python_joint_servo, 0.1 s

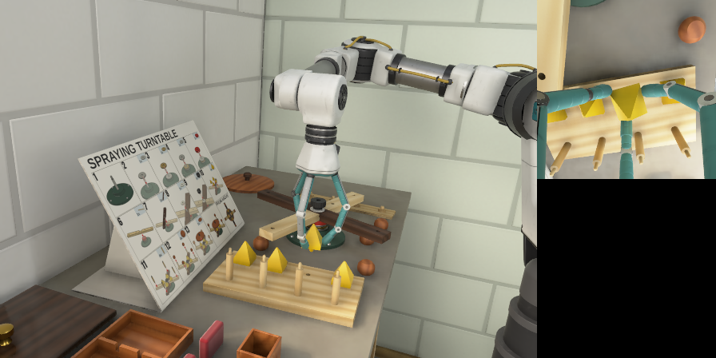R joints 106 29 -103 105 -83 80 123, 462 -14 888, 0 0 -100, -66 75 0, 41, tips 0 -27 199, 23 13 199, -24 14 199. Torso joints 289. Base. Camera 425 806 1270, 15 -94 -30, -98 -18 5
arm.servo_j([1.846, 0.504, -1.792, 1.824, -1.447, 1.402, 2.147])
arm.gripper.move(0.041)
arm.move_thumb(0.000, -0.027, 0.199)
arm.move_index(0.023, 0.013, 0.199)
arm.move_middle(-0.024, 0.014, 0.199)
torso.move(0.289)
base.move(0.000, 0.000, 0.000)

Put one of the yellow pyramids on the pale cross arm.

arm.servo_j([1.903, 0.640, -1.778, 1.896, -1.402, 1.457, 1.870])
arm.gripper.move(0.026)
arm.move_thumb(0.000, -0.020, 0.197)
arm.move_index(0.014, 0.008, 0.196)
arm.move_middle(-0.015, 0.009, 0.196)
torso.move(0.287)
base.move(0.000, 0.000, 0.001)
